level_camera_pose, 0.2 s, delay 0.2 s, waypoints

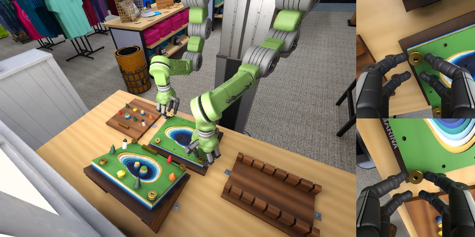R -101 555 590, 0 100 0, -71 0 -71, 28, tips 19 -22 147, 18 22 147, -18 13 144, -18 -14 144. L 48 554 331, 0 100 0, -62 0 78, 28, tips 19 22 147, 18 -22 147, -18 -16 145, -18 15 145. Base. Camera 622, -7 71 70, 100 10 0
R475639398500600500429500429028t500500500i500500500m500500500r500500500 L512639333500600500438500578028t500500500i500500500m500500500r500500500 B500500500

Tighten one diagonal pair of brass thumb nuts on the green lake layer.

R474639394500600500506500400030i500501500m500509503r500492503 L509639334500600500400500506029i500499500m500494501r500506501
